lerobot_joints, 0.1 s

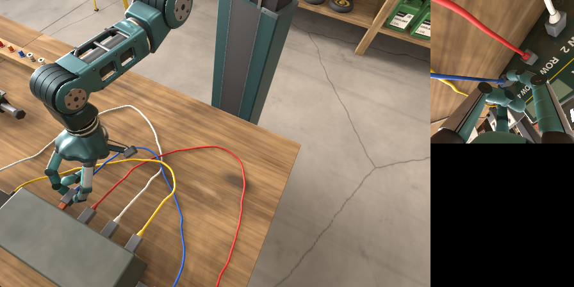R joints -8 27 63 0 -89 -8, 615 94 924, 62 19 -76, 73 22 65, 26, tips 0 29 106, 16 9 150, -14 8 150. Torso joints 835. Base. Camera 582 430 1455, -43 -32 -84, -67 74 6
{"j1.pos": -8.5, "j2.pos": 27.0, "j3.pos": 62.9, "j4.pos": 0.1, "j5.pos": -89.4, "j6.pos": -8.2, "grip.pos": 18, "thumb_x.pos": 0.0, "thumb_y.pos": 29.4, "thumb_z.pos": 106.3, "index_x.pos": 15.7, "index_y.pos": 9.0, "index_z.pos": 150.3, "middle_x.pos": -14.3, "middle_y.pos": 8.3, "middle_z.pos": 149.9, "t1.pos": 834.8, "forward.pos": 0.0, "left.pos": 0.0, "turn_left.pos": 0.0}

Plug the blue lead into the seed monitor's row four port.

{"j1.pos": -8.6, "j2.pos": 28.7, "j3.pos": 59.9, "j4.pos": 0.1, "j5.pos": -88.1, "j6.pos": -8.1, "grip.pos": 8, "thumb_x.pos": 0.0, "thumb_y.pos": 29.3, "thumb_z.pos": 106.4, "index_x.pos": -9.2, "index_y.pos": -4.9, "index_z.pos": 132.5, "middle_x.pos": 10.6, "middle_y.pos": -5.7, "middle_z.pos": 131.9, "t1.pos": 834.8, "forward.pos": 0.2, "left.pos": 0.0, "turn_left.pos": 0.0}
